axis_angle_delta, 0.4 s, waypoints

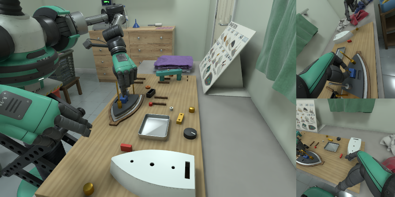R 419 -288 153, -17 57 -80, 98 2 -20, 96, tips 15 -9 124, 23 102 126, 7 103 125, -10 40 66, -21 39 60. L 446 3 88, 4 -6 -100, -58 81 -7, 0, tips 15 -39 124, 16 -55 125, 7 -45 64, -10 -43 57, -22 -41 52. Base. Camera 669 -533 364, -21 85 -48, 98 21 -4

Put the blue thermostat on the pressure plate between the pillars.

right position: 0.0 0.0 0.0; thumb: 0.0 0.0 0.0; index: 0.0 0.2 0.0; middle: 0.0 0.0 0.0; ring: 0.0 0.1 -0.1; little: 0.0 0.0 0.0
left position: 0.0 0.0 -0.6; rotation: -0.28 -0.19 0.94 0.1; gripper: 0.0; thumb: 0.0 -0.6 -0.2; index: 0.1 0.7 -0.2; middle: 0.0 0.0 0.0; ring: -0.1 0.0 -0.1; little: 0.1 0.0 0.1
base: 0.0 0.0 0.1
